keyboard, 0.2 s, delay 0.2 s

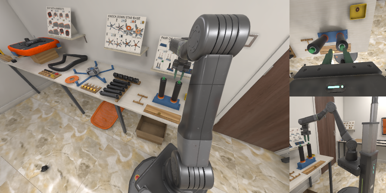R 244 435 621, 0 100 0, 91 0 -42, 34. Base. Camera 744, 0 72 70, 100 0 0

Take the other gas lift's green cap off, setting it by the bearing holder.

> a36 w17 z6
